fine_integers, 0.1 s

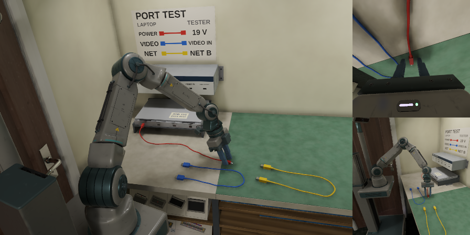R 547 -193 20, -2 -36 -93, 100 -5 0, 32. Camera -371 -529 781, 74 45 -49, 47 -88 -9
54657,-19265,1971,20717,19697,-3855,3179

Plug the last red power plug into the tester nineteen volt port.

54685,-19255,1228,20711,19689,-3816,3179
